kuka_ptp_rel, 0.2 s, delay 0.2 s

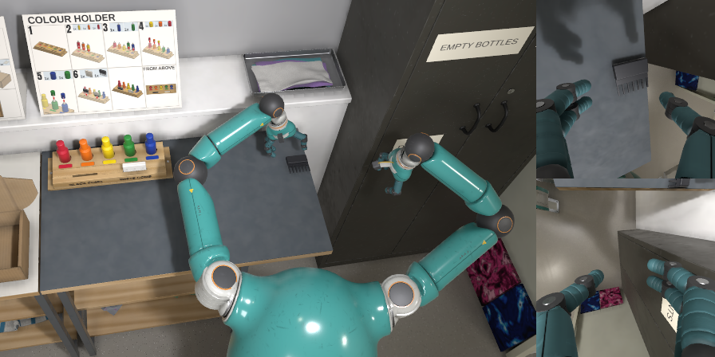R joints 140 85 -58 114 113 -107 53, 451 -220 222, 25 6 -97, 94 22 25, 53, tips 0 -36 145, 12 34 147, -12 34 147. L joints 123 51 -61 76 -80 89 -33, 622 47 92, 8 -33 -94, 2 -94 34, 83, tips 0 51 145, 12 -49 147, -12 -50 147. Torso joints 276. Base. Camera -460 240 1526, 56 -8 -83, 3 -99 11

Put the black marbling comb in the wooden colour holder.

R: GRIP(53.3)
L: PTP_REL {A1 2.54, A2 -6.35, A3 -3.44, A4 -8.11, A5 -1.53, A6 3.83, A7 2.27}
L: GRIP(84.0)
